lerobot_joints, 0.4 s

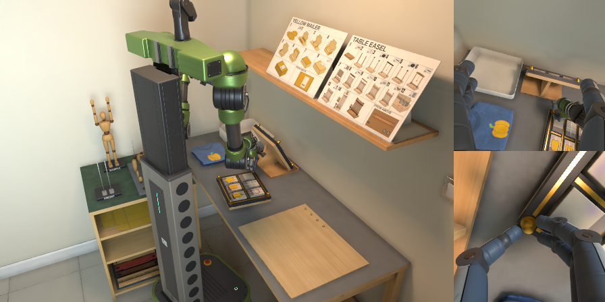R joints -40 12 71 -21 -47 -147, 494 89 66, 0 0 -100, -96 -28 0, 18, tips 0 -18 146, 12 17 147, -12 16 147. L joints 44 8 140 86 -112 83, 475 324 516, 82 -18 -55, -14 -98 11, 126, tips 0 75 145, 12 -74 147, -12 -74 147. Torso joints 746. Base. Camera -790 -1274 1268, 54 67 -50, 77 -64 -3
{"right_j1.pos": -40.0, "right_j2.pos": 12.0, "right_j3.pos": 71.0, "right_j4.pos": -20.7, "right_j5.pos": -47.5, "right_j6.pos": -147.1, "right_grip.pos": 14, "right_thumb_x.pos": 0.0, "right_thumb_y.pos": -18.3, "right_thumb_z.pos": 145.5, "right_index_x.pos": 11.5, "right_index_y.pos": 16.5, "right_index_z.pos": 147.0, "right_middle_x.pos": -11.5, "right_middle_y.pos": 16.5, "right_middle_z.pos": 146.8, "left_j1.pos": 43.9, "left_j2.pos": 8.2, "left_j3.pos": 139.6, "left_j4.pos": 86.3, "left_j5.pos": -112.1, "left_j6.pos": 83.2, "left_grip.pos": 100, "left_thumb_x.pos": 0.0, "left_thumb_y.pos": 75.2, "left_thumb_z.pos": 145.4, "left_index_x.pos": 11.5, "left_index_y.pos": -74.1, "left_index_z.pos": 146.5, "left_middle_x.pos": -11.5, "left_middle_y.pos": -74.1, "left_middle_z.pos": 146.5, "t1.pos": 746.2, "forward.pos": 0.0, "left.pos": 0.0, "turn_left.pos": 0.0}

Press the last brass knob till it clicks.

{"right_j1.pos": -39.4, "right_j2.pos": 13.9, "right_j3.pos": 68.9, "right_j4.pos": -20.3, "right_j5.pos": -47.1, "right_j6.pos": -147.8, "right_grip.pos": 14, "right_thumb_x.pos": 0.0, "right_thumb_y.pos": -18.2, "right_thumb_z.pos": 145.6, "right_index_x.pos": 11.5, "right_index_y.pos": 16.6, "right_index_z.pos": 147.1, "right_middle_x.pos": -11.5, "right_middle_y.pos": 17.1, "right_middle_z.pos": 146.6, "left_j1.pos": 43.9, "left_j2.pos": 8.2, "left_j3.pos": 139.6, "left_j4.pos": 86.3, "left_j5.pos": -112.2, "left_j6.pos": 83.2, "left_grip.pos": 100, "left_thumb_x.pos": 0.0, "left_thumb_y.pos": 75.2, "left_thumb_z.pos": 145.4, "left_index_x.pos": 11.5, "left_index_y.pos": -74.1, "left_index_z.pos": 146.5, "left_middle_x.pos": -11.5, "left_middle_y.pos": -74.1, "left_middle_z.pos": 146.5, "t1.pos": 746.1, "forward.pos": 0.0, "left.pos": -0.1, "turn_left.pos": 0.0}
